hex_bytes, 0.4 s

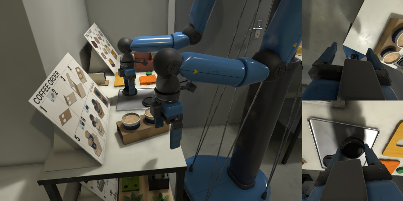R -123 473 916, 0 100 0, -40 0 92, 68. L 36 399 472, 0 100 0, -40 0 92, 94. Base. Camera 1381, -1 51 86, 100 3 0

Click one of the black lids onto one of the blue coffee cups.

93D3CE68A7F17FE802616800800800800800800000800800800
